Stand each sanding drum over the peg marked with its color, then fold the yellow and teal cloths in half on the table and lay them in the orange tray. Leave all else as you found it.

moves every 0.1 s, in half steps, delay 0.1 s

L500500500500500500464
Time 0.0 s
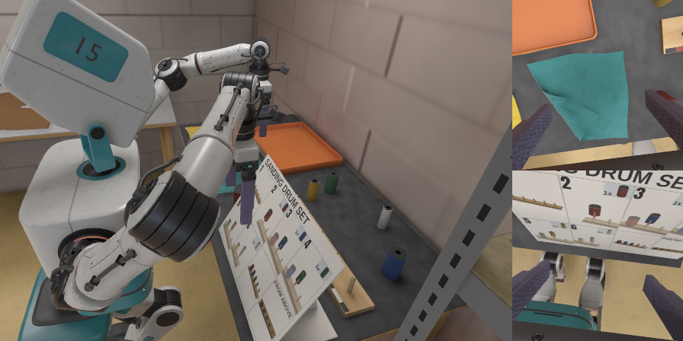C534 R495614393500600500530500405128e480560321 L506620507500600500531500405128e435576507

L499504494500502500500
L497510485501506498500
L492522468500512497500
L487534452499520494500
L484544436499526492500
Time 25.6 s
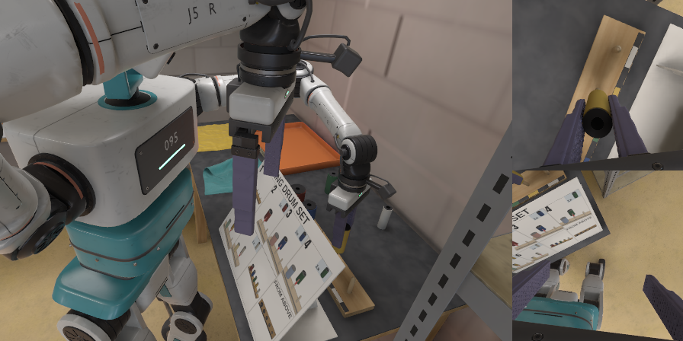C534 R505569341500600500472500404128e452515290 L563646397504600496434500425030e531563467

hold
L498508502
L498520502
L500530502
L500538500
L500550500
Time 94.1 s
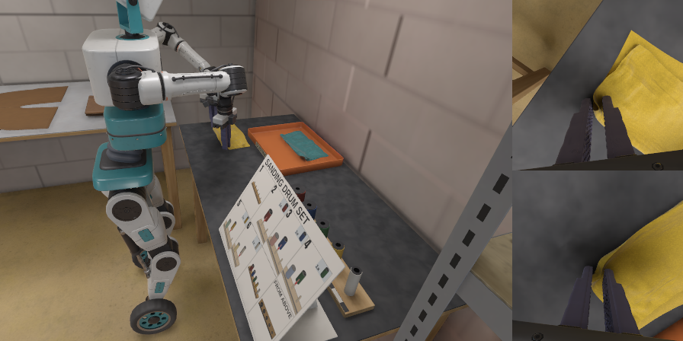C534 R474675566502600505542495590016e485575496 L456675618505600498590495457015e395572650

R505500509500500500492 L509500495500500500493
R502500504500500500491 L504500498500500500490
L500500500500500500491
R500500500500500500495 L499502502500500500495
hold
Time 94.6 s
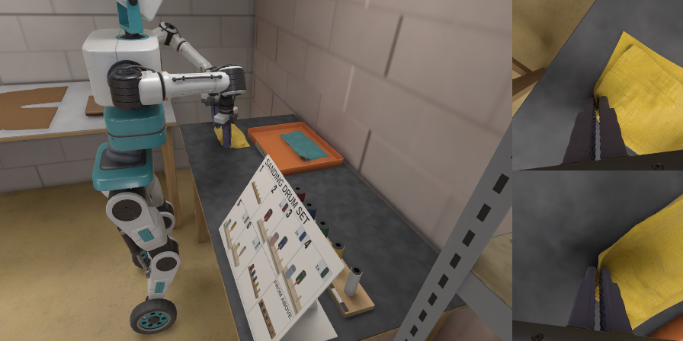C534 R475675567502600504542495590006e485576497 L458675617505600498590495458006e396572650

L500500500
hold
hold
hold
R503490500503502500500 L502490501498496499500
R504474501506506499500 L503474502497494498500
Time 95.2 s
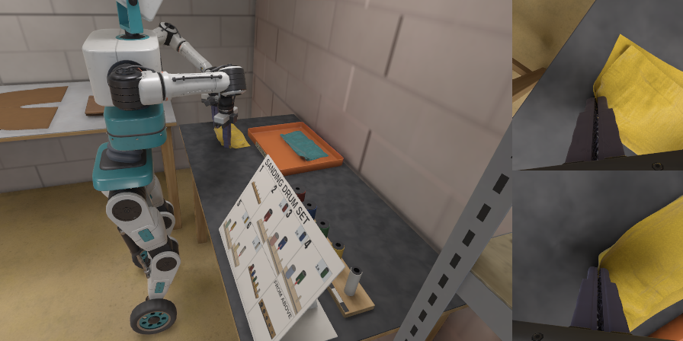C534 R475674567502600505543494590002e485575497 L458674617505600498591494459003e396572650

R509450502508512499500 L509450502492488494500
R514428501513518500500e516450467 L514428501490482490500
R522414497517524501500e519440454 L520414500489476489500
R529408492520526500500e519440441 L527408495486474486500
R536410487521526499500e516446434 L533410493484474485500
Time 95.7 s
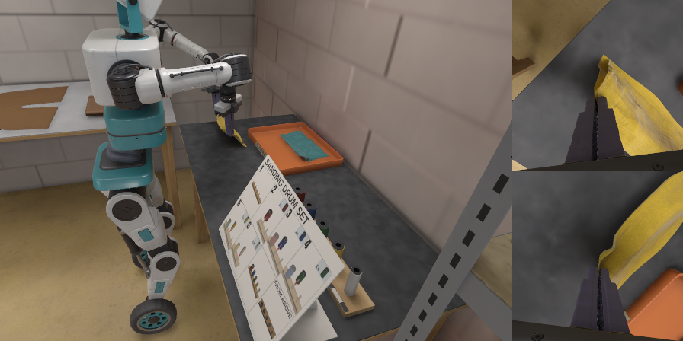C534 R481652567506598521560480577002e490562485 L464652617518598488596480480003e384569651

R544416483522526497500e514454427 L541416489482474484500
R560428476521524496500e512466420 L556428483485476483500
R576444468519520495500e509478421 L573444476488480483500
R590468464515514494500e508494425 L588468470492486484500
R600490464511508493500e507508437 L596488469498490486500
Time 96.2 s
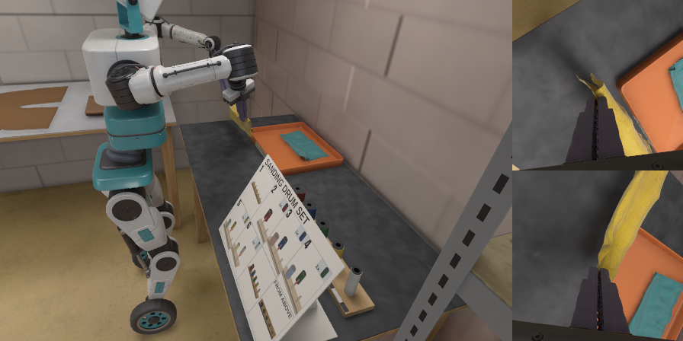C534 R498636560515592536571465561002e493554464 L480636611534592482594465499003e388565651

R604504462507504491500e505516445 L599502468500494487500
R605506460506502492500e503518451 L600506467500496487500
R604506462506502492500 L599504468500496487500
R604506462506502489500 L597504467501496488500e582490470
R605506460506502489500 L600506467501496488500
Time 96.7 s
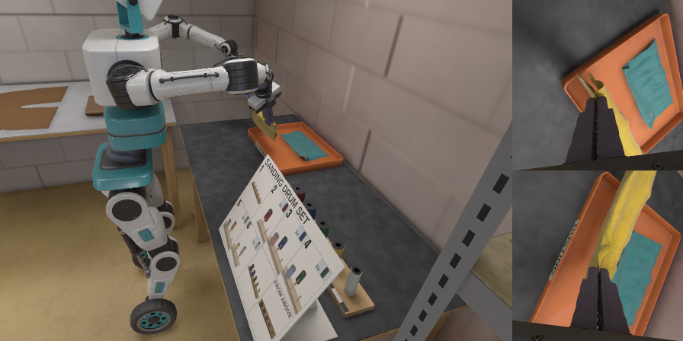C534 R526637551522588543570455556002e494559451 L507637601544588482589455504003e411563645

R603508459505502491500 L599506468501496488500
R598512463506502492500 L592510471501496488500
R592516468506502489500 L585516476501496488500
R571534477505502491500e501526498 L565536485501498488500
R548556487502502491500 L544556496503498490500
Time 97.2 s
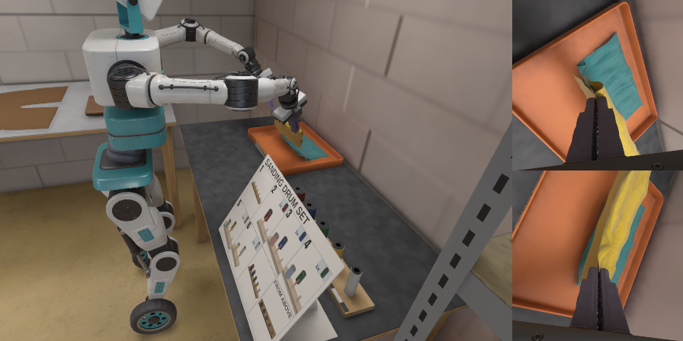C534 R550641542528583549567447552002e494568446 L531640593553583483585447506003e429566635

R524568496499500492500 L520568503505500494500
R504572495495496493500 L500574503508504499500
R483570489490490497500 L478570498509510505500
R465564483484486500500 L461562492511514511500
R454556481482482504500 L451556487513518516500e508504493
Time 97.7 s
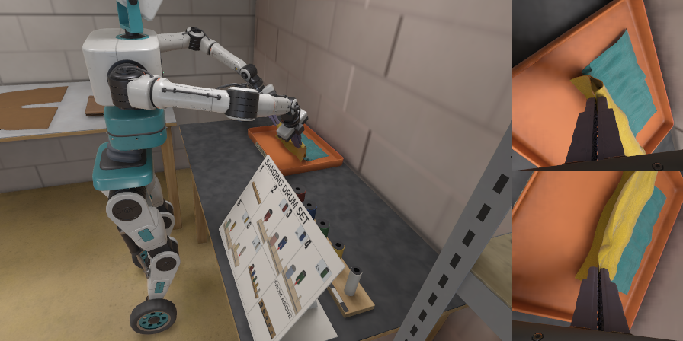C534 R549658540528584546561447559002e494576448 L530658591551584484585448498003e432573632

R450550479479480504500 L446552485512520517500e508498493
R447546476478480505500 L444546484514520518500e508504493
R449540478477480507500e502496514 L446540485514522518500e510502490
R459530481481482505500 L456532488510518516500e509502492
R470520486486486502517 L468522492509512512517
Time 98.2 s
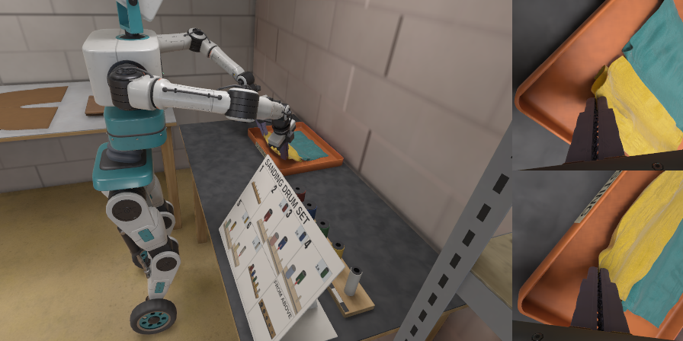C534 R536668535517592535551462577002e495576450 L517668586536592485590462477003e435574630

R481512492492492501500 L478514498507508508500
R491504495 L489504501
L493502502
hold
R497502500
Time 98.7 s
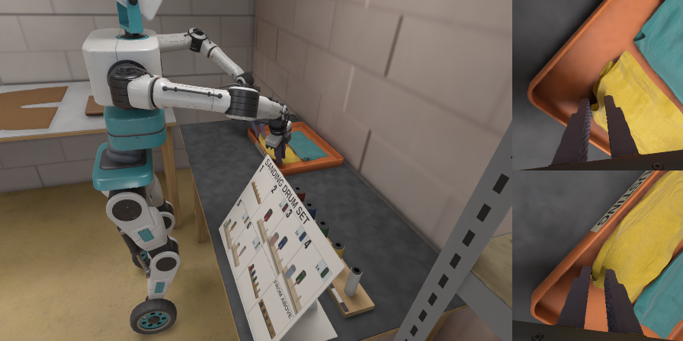C534 R534669534515594532549465580019e495576450 L514669586532594486590465474020e435573630

hold
hold
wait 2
R500490500 L498488499
R498476499 L497474500
R497454495 L493454502
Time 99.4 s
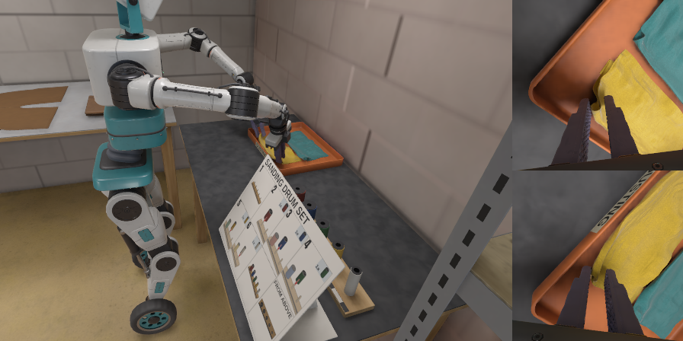C534 R533666534515594532549465580019e495574449 L514666586532594487590465473020e434572631

R493436489500502500540 L488438503500498500540
R485430480502508501540e493452467 L476430504498492499540
R475430473503514502540 L463430504498486499540
R463432460504520501540 L445432505497478498540
R453434450504528501540 L432434505495472496540
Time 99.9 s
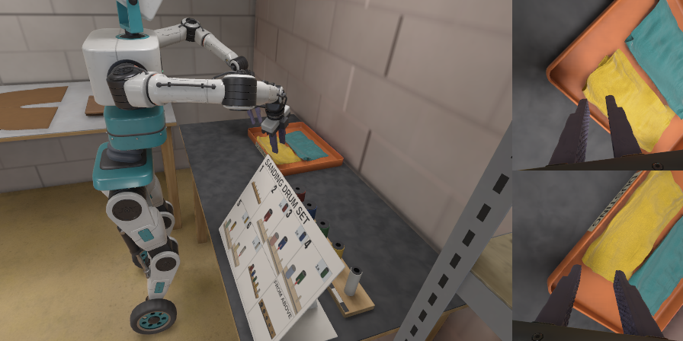C534 R526646526519593532559463572059e492563438 L503646587536593489592463487056e425562637

R445436447504532501530 L425436505495468496540
R445438447504532501500 L425438505496468499527e439468526
R453444450506530502500 L431444504496470499500e443470521
R461454456503526502500 L439454503496474499500
R471468469502518501500 L459468503497482500500
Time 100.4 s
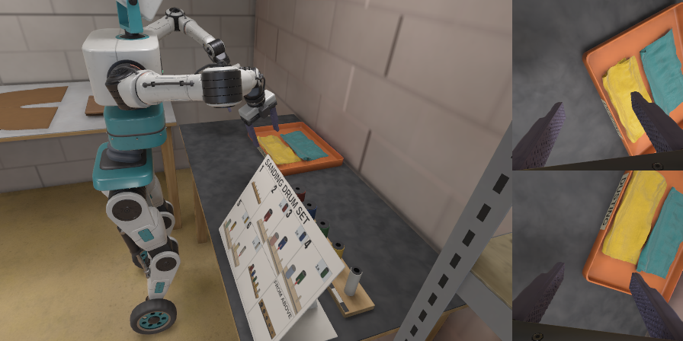C534 R514632513527591530575460552089e483554420 L486632588541591496591460512090e408555644

R482480484502510501500 L476482504500490500500
R493492492 L489494501
L497498500
hold
hold
